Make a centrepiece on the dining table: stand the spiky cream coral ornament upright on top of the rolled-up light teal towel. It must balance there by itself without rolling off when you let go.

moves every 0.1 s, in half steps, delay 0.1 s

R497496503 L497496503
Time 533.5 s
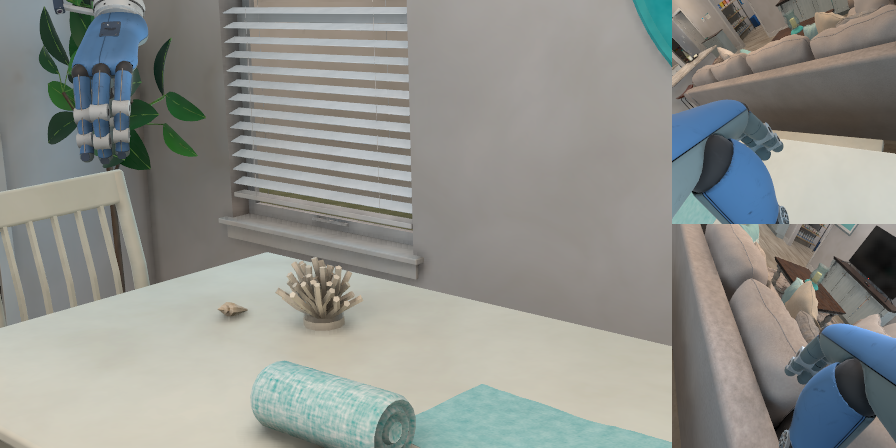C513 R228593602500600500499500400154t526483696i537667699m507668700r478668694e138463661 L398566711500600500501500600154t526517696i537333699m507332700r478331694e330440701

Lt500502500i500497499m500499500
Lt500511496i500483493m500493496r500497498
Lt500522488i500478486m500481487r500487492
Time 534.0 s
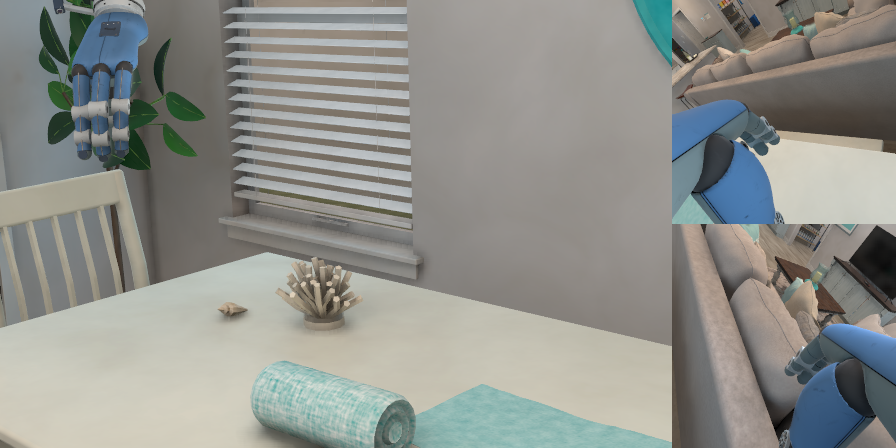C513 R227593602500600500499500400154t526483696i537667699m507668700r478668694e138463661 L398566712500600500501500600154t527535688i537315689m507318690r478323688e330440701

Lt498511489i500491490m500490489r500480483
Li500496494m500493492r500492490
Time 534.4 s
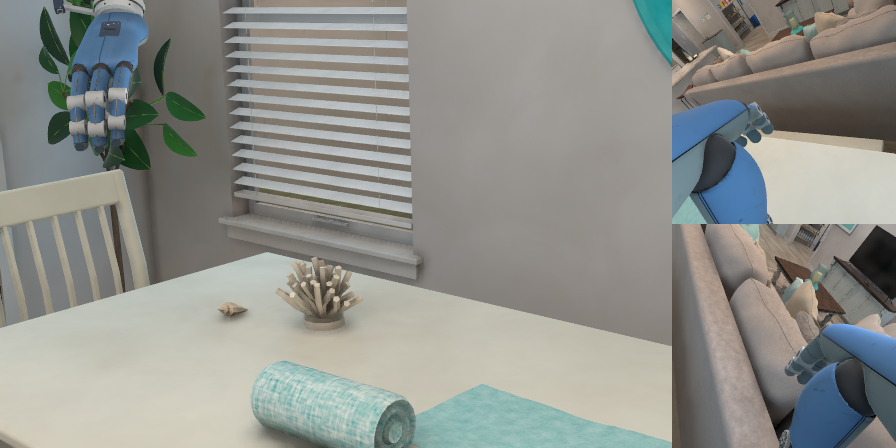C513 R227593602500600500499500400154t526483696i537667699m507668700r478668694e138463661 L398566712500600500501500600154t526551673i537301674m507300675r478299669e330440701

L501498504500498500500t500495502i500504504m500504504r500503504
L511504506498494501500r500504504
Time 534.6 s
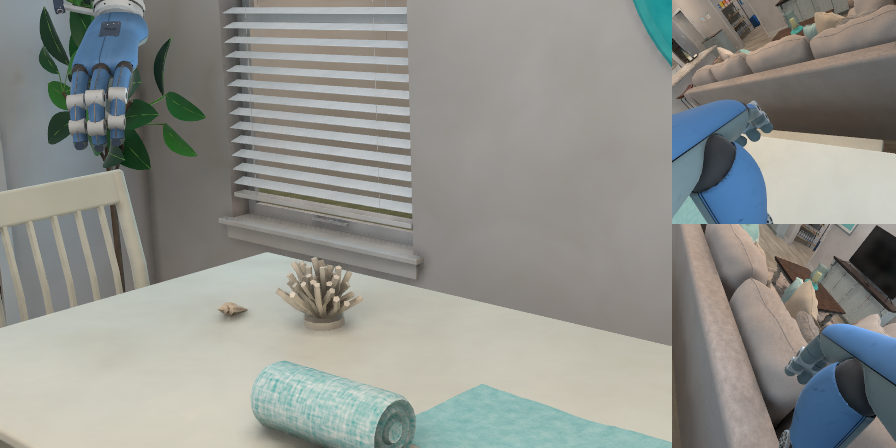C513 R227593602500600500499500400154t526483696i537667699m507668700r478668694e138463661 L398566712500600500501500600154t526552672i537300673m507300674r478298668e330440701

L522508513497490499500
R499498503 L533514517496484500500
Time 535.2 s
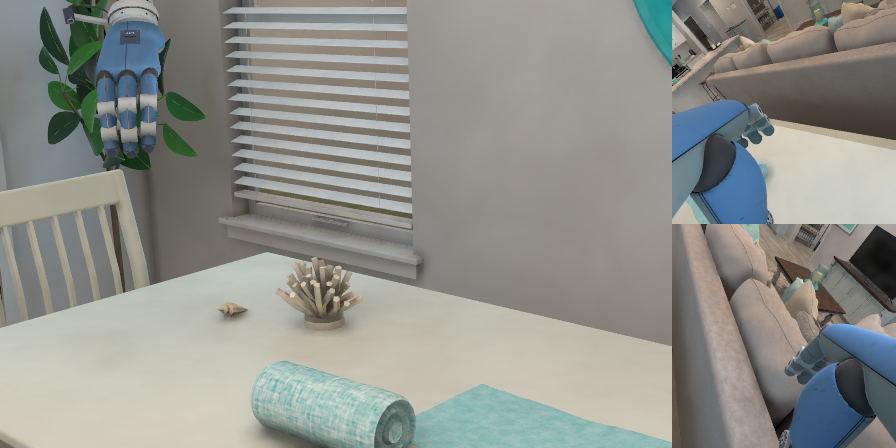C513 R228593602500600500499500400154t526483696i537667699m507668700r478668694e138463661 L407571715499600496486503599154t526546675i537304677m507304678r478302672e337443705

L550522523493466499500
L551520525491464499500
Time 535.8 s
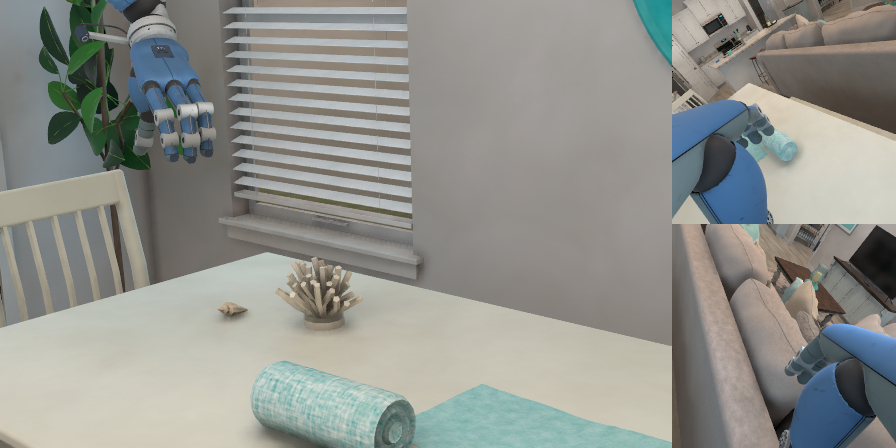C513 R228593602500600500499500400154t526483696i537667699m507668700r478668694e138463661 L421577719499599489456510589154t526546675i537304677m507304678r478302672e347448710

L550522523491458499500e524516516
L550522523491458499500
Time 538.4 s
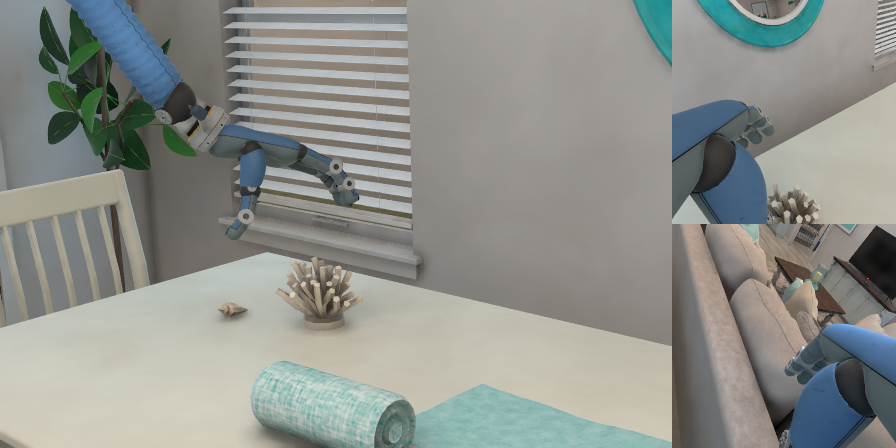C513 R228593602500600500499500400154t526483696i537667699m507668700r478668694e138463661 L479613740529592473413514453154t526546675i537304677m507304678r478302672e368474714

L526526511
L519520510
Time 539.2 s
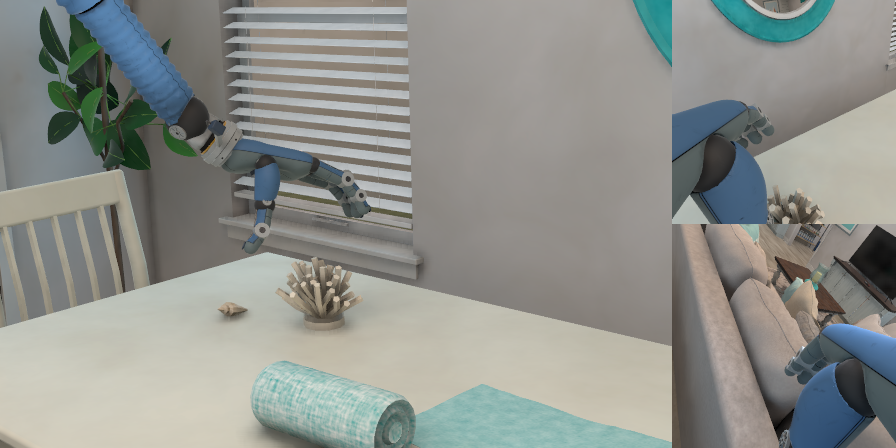C513 R227593602500600500499500400154t526483696i537667699m507668700r478668694e138463661 L484619742530592475415514450154t526546675i537304677m507304678r478302672e372482713

hold
L497494503
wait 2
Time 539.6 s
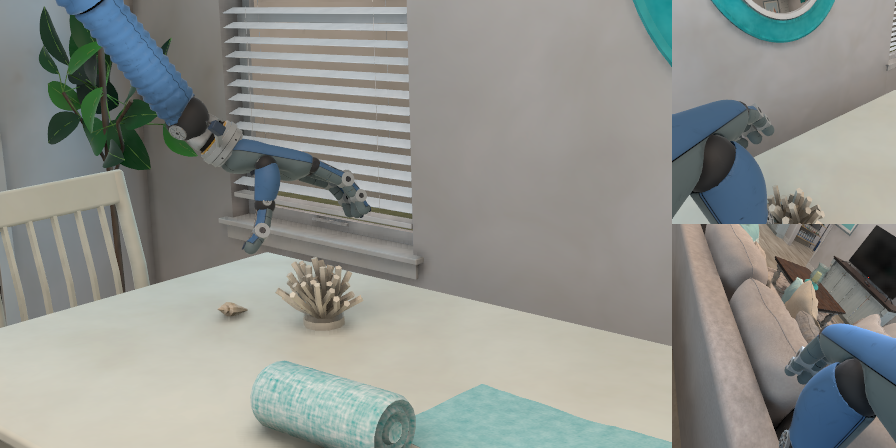C513 R228593602500600500499500400154t526483696i537667699m507668700r478668694e138463661 L484619742530592475415514450154t526546675i537304677m507304678r478302672e372482713

L496494501
hold
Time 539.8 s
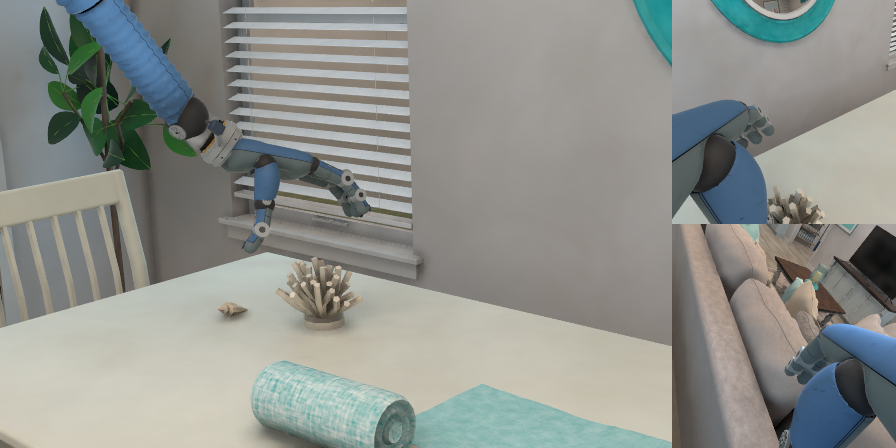C513 R228593602500600500499500400154t526483696i537667699m507668700r478668694e138463661 L484619742530592475415514450154t526546675i537304677m507304678r478302672e372482713

hold
L504522511t500499502i500502503m500502503r500503503
L511550517498500501500t500495508i500511510m500511510r500511510
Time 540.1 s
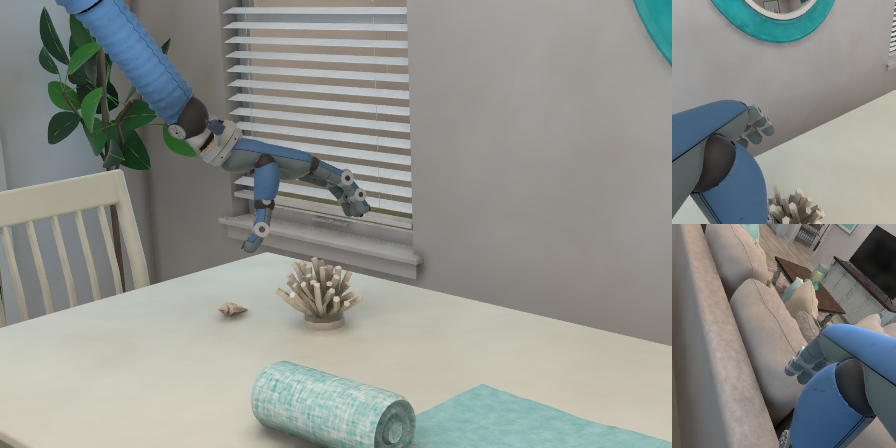C513 R228593602500600500499500400154t526483696i537667699m507668700r478668694e138463661 L484619742531592475415514450154t526546675i537304677m507304678r478303672e371482713

L510588520t500488510i500513511m500512511r500512511
L508606514t500488508i500514510m500513510r500513510
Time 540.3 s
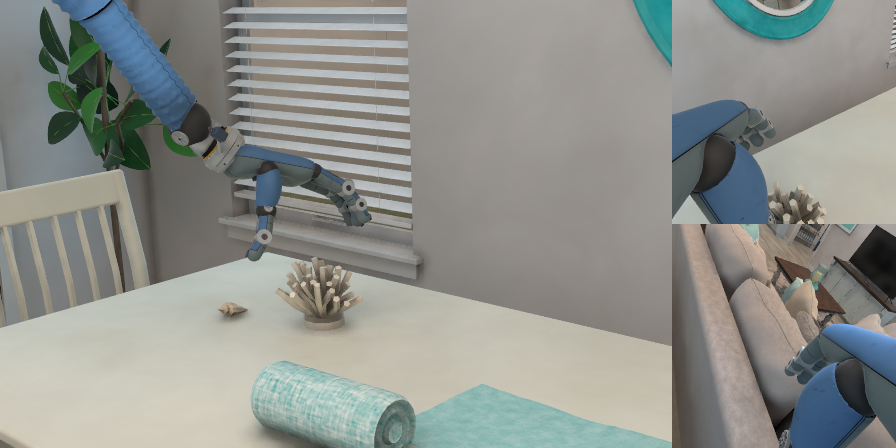C513 R227593602500600500499500400154t526483696i537667699m507668700r478668694e138463661 L485624743530592474415514450154t526542681i537311684m507310685r478309679e373485715

L501604508i500506504m500506504r500506504
L500586504t500497502i500504503m500505503r500505503
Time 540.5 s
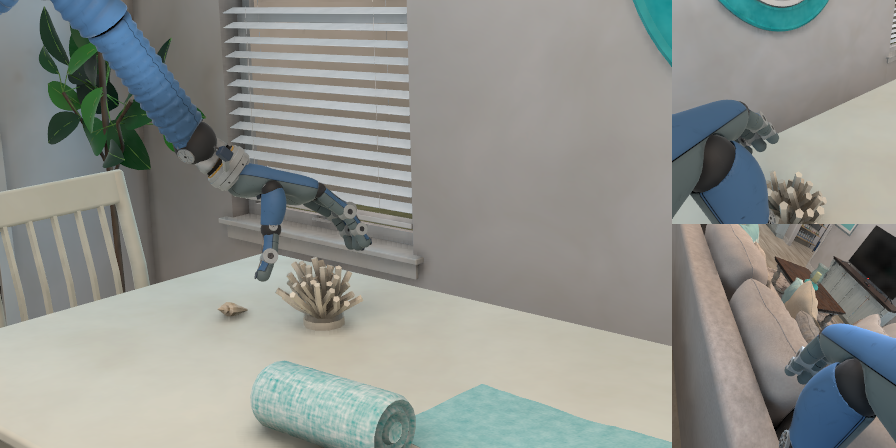C513 R228593602500600500499500400154t526483696i537667699m507668700r478668694e138463661 L486635744529592474414513450154t526534686i537319690m507318691r478317685e377492717

L497560503t500498501
L495538504t500498501i500501500m500501500
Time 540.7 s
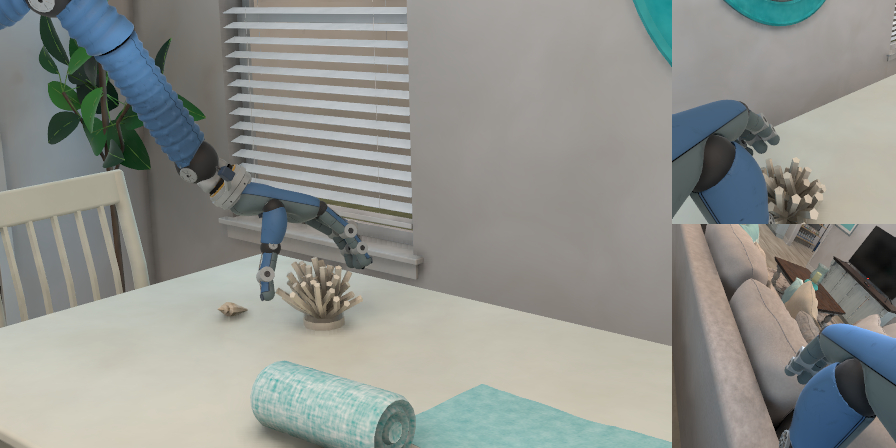C513 R228593602500600500499500400154t526483696i537667699m507668700r478668694e138463661 L486642744530592474414513450154t526531688i537320691m507320692r478319686e379499718

L497518503t500499499i500504502m500502501
Lt500503499i500500501m500500501
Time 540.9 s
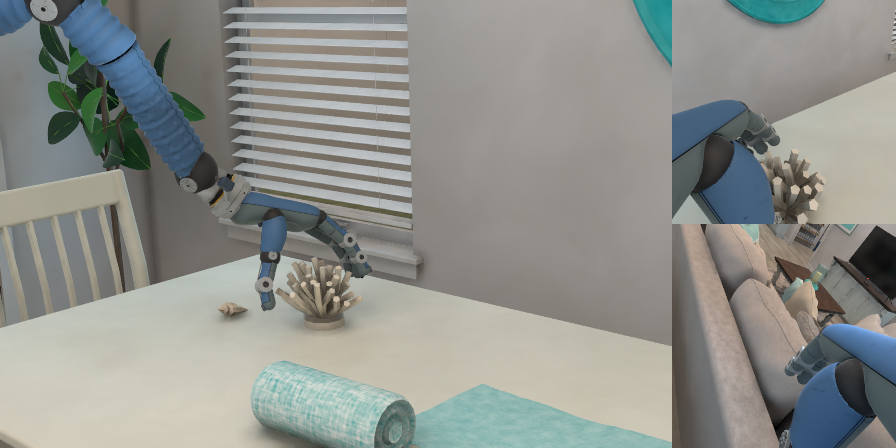C513 R228593602500600500499500400154t526483696i537667699m507668700r478668694e138463661 L486646744530592474415514450154t526530689i537322691m507321692r478320687e380503719

Lt500500501i500499499m500499500
L497498503t500492503i500503500m500502500
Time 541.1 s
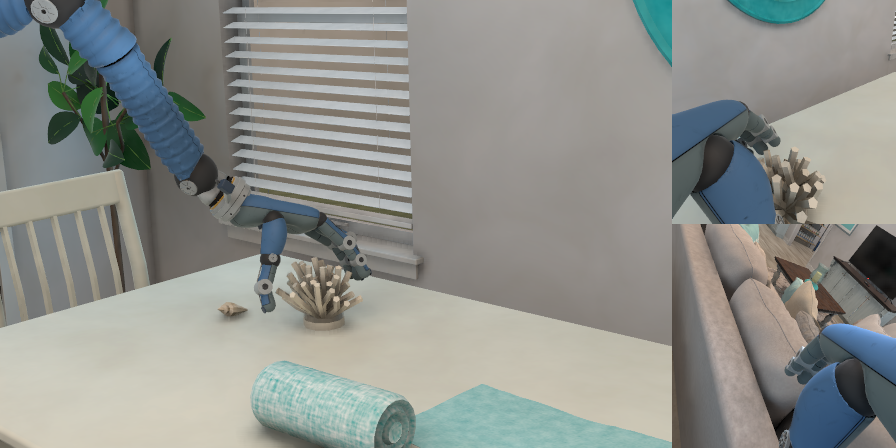C513 R227593602500600500499500400154t526483696i537667699m507668700r478668694e138463661 L486646744530592474415514450154t526531688i537322692m507321693r478320687e380504719

Lt500497502i500499500m500500499
Li500499500m500499500
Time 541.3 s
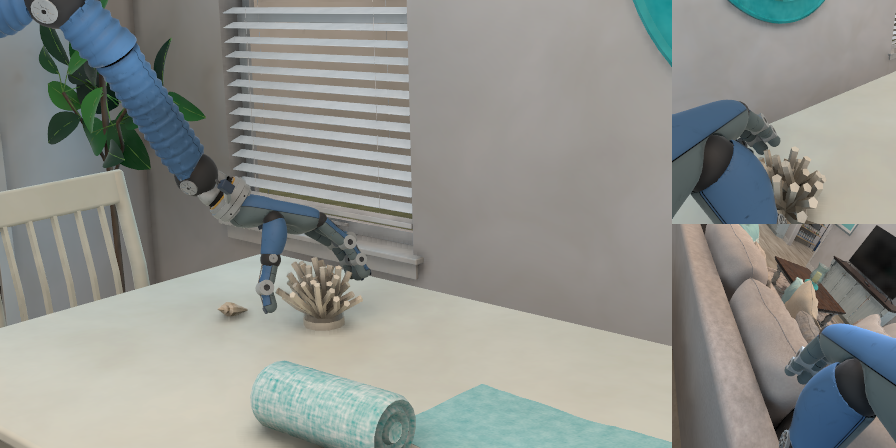C513 R228593602500600500499500400154t526483696i537667699m507668700r478668694e138463661 L486647744530592474415514450154t526526690i537324692m507322693r478320687e380504719

Lm500499500
Lt500495503i500505503m500504503r500504503
Li500504503
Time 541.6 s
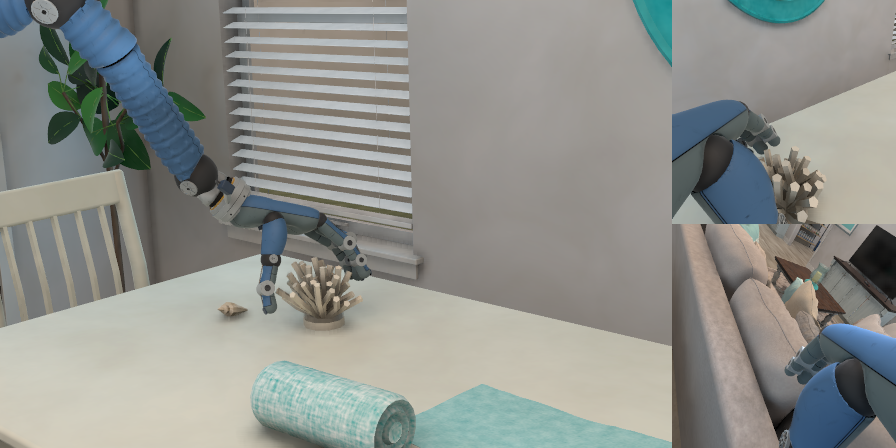C513 R228593602500600500499500400154t526483696i537667699m507668700r478668694e138463661 L486647744530592474415514450154t526528690i537322692m507321693r478320687e380504719

Lt500495503i500504503m500505503r500504503
Lt501496502i500505503m500505503r500505503
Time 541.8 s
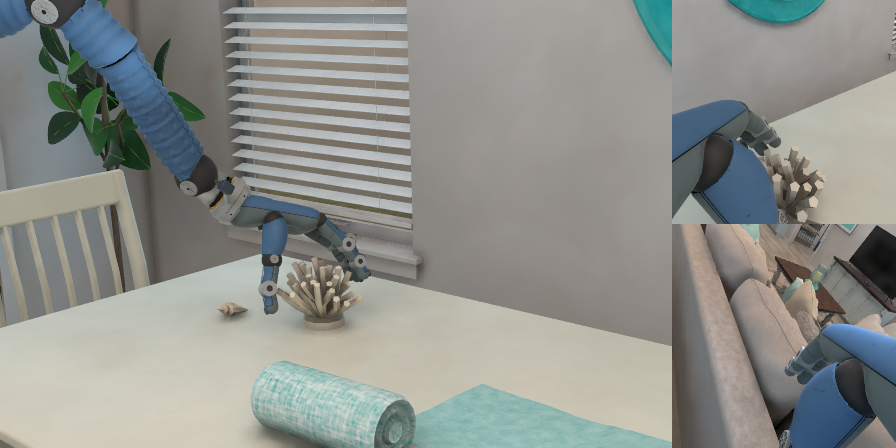C513 R228593602500600500499500400154t526483696i537667699m507668700r478668694e138463661 L486647744530592474415514450154t526525693i537325694m507324695r478323689e380504719

Li500506503m500504503r500505503
Lt500496502i500506503m500505503r500505503
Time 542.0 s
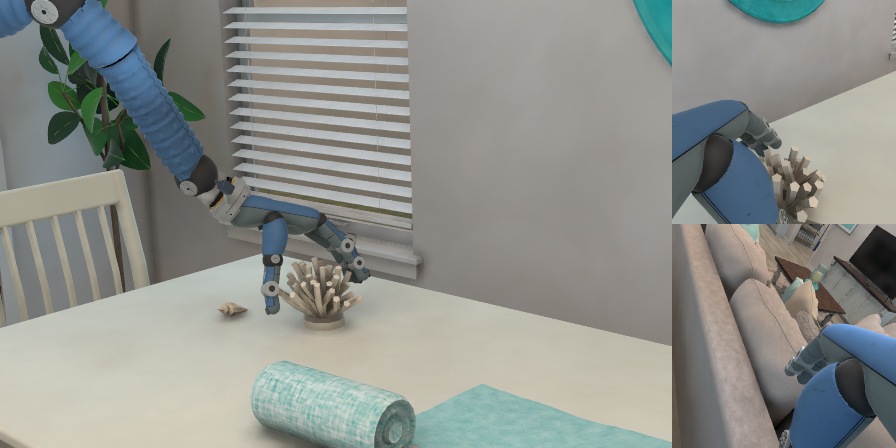C513 R228593602500600500499500400154t526483696i537667699m507668700r478668694e138463661 L486647744530592474415514450154t526522694i537327696m507327697r478326691e380504719

Lt500497502i500505502m500505502r500505502
Lt500496502i500504502m500506501r500506501
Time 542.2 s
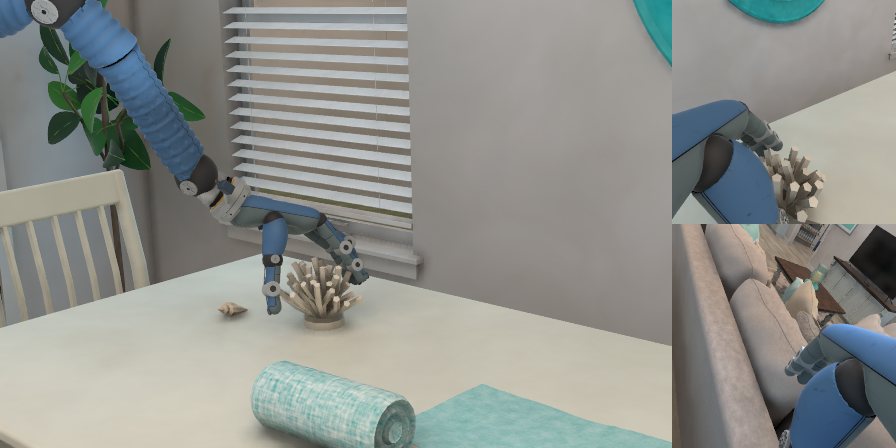C513 R228593602500600500499500400154t526483696i537667699m507668700r478668694e138463661 L486647744530592474415514450154t527520695i537331698m507330699r478329693e380504719

Lt500495502i500499500m500505500r500505500
Lt500495502m500504500r500505500
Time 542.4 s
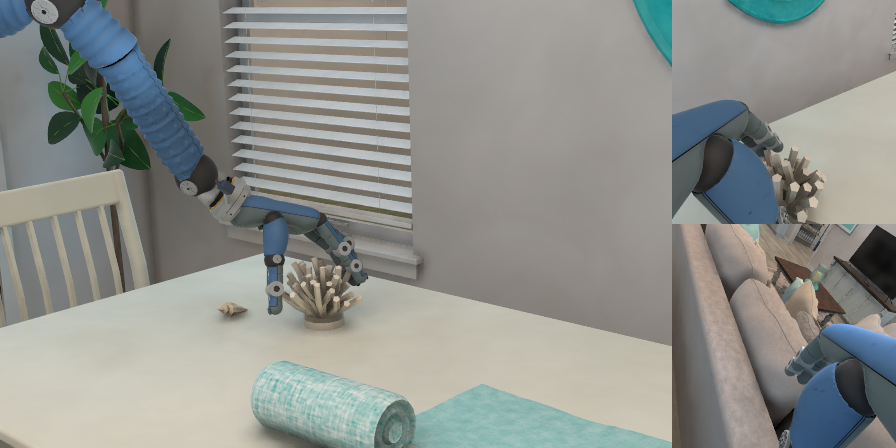C513 R228593602500600500499500400154t526483696i537667699m507668700r478668694e138463661 L486647744530592474415514450154t527518696i537333699m507334700r478333694e380504719

Lt500495501m500505500r500505500
Lt500495501m500505500r500505500
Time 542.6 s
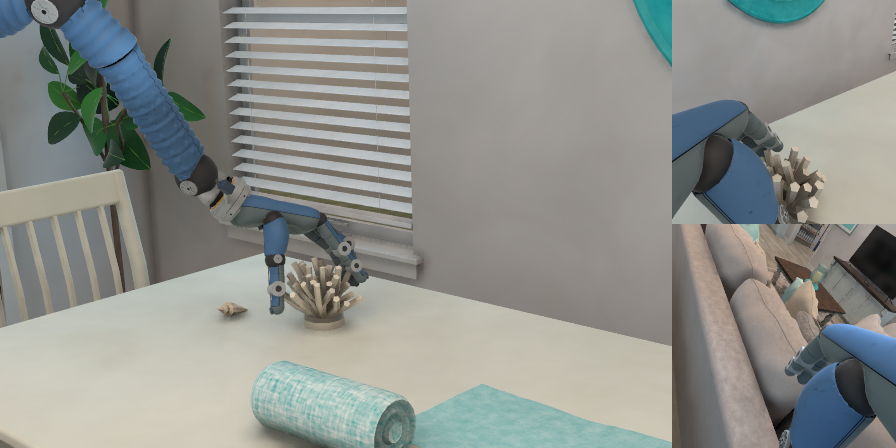C513 R228593602500600500499500400154t526483696i537667699m507668700r478668694e138463661 L486647744530592474415514450154t527515697i537332698m507337700r478337694e380504719

Lt500494500m500505500r500505500
Lt499495500m500505500r500505500
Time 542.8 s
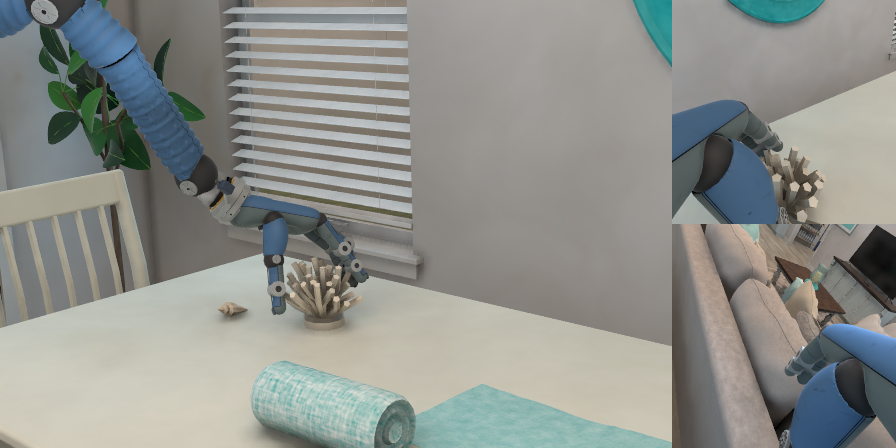C513 R228593602500600500499500400154t526483696i537667699m507668700r478668694e138463661 L486647744530592474415514450149t527511698i537332698m507340700r478340694e380504719

Lt499496500m500505500r500505500
Lt500496500m500505500r500505500
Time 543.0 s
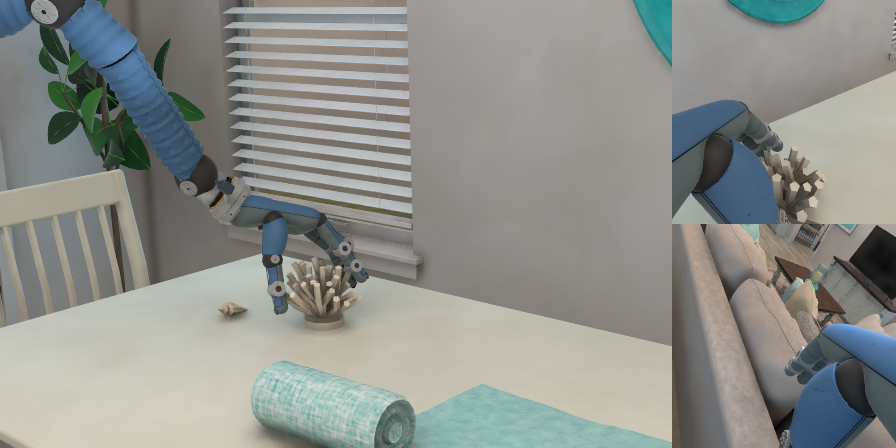C513 R228593602500600500499500400154t526483696i537667699m507668700r478668694e138463661 L486647744530592474415514450143t527507698i537332698m507344700r478343694e380504719

Lt500496500m500505500r500505500
Lt500496500m500505500r500505500
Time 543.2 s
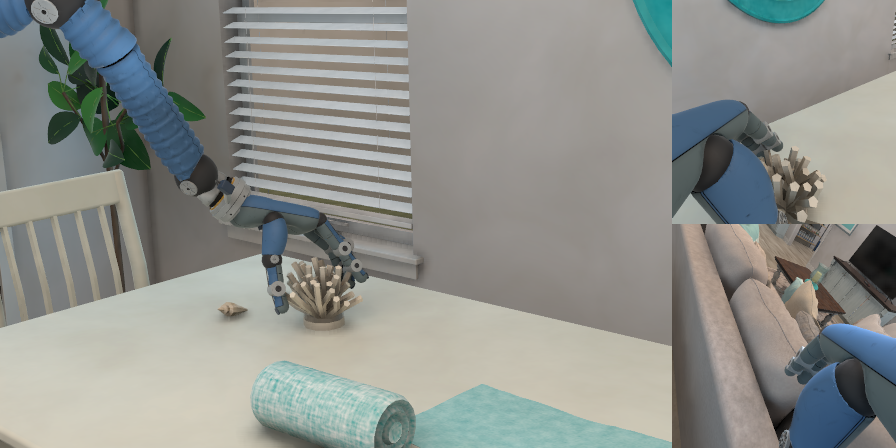C513 R228593602500600500499500400154t526483696i537667699m507668700r478668694e138463661 L486647744530592474415514450140t526505698i537332698m507347700r478347694e380504719

Lt500496500m500505500r500505500
Lt500501500m500505500r500505500
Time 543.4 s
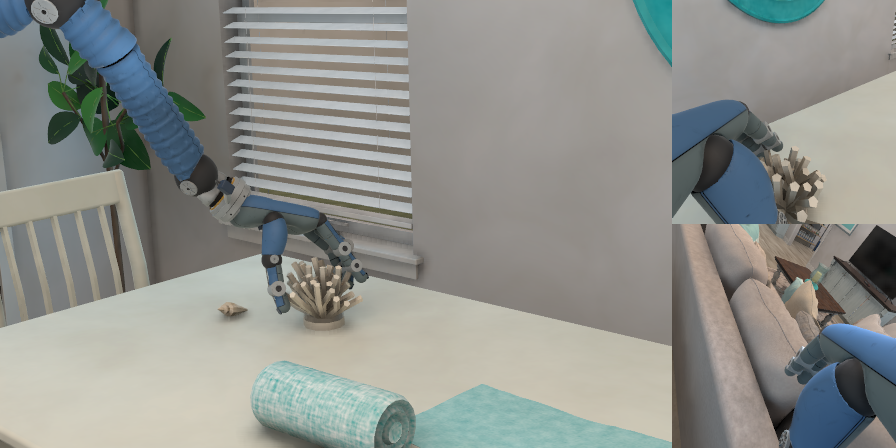C513 R228593602500600500499500400154t526483696i537667699m507668700r478668694e138463661 L486647744530592474415514450135t527502698i537332698m507350700r478350694e380504719

Lt500496501i500503501m500501500r500494500
Lt500485502i500509503m500503500
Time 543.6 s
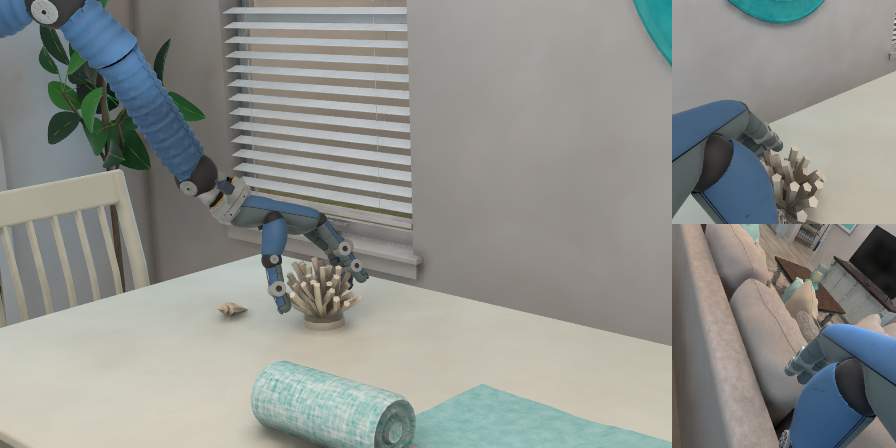C513 R228593602500600500499500400154t526483696i537667699m507668700r478668694e138463661 L486647744530592474415514450134t527501698i537332698m507352700r478353694e380504719

Lt500474501i500514504m500506500
Lt500473501i499514504m500508500
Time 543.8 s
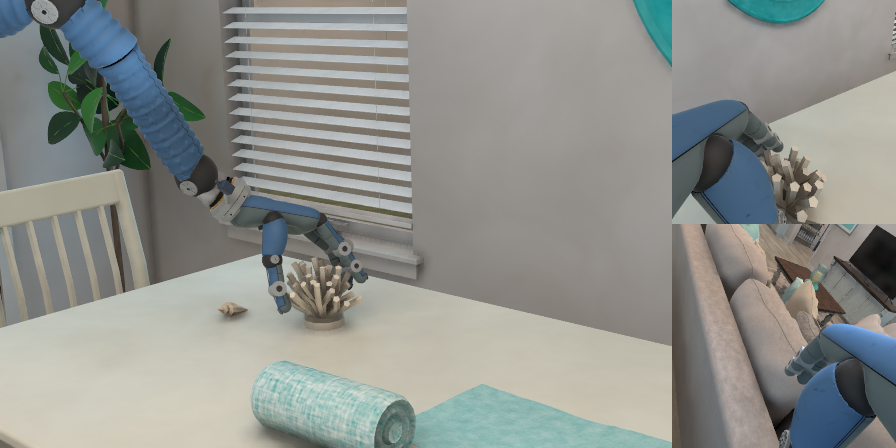C513 R228593602500600500499500400154t526483696i537667699m507668700r478668694e138463661 L486647744530592474415514450131t527499699i537334699m507352700r478347694e380504719

Lt500474500i499515504m500511499r500502500
Li498516504
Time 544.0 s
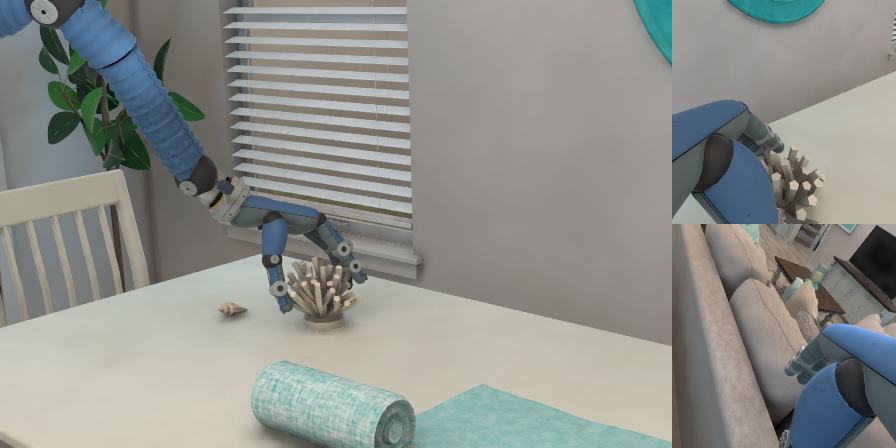C513 R227593602500600500499500400154t526483696i537667699m507668700r478668694e138463661 L486647744530592474415514450126t527495699i538335699m506351700r478346694e380504719

Lt500477500
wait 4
L496484501
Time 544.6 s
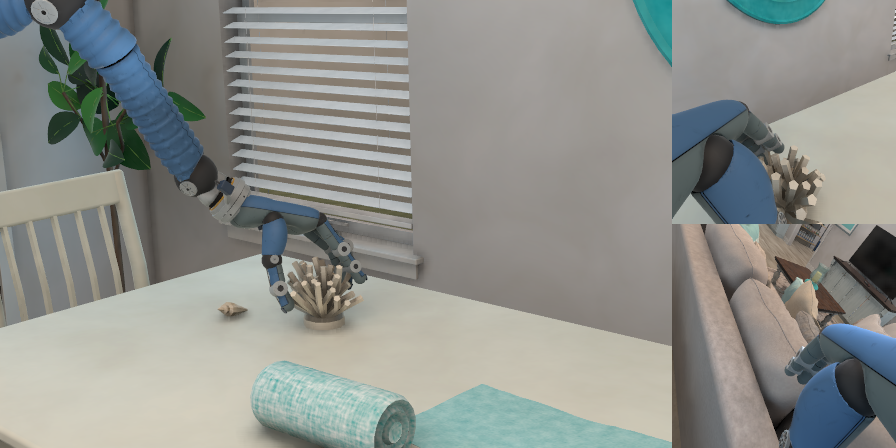C513 R228593602500600500499500400154t526483696i537667699m507668700r478668694e138463661 L486647744530592474415514450125t527494698i538336700m506352699r478348694e380504719

L498470501
L499446496
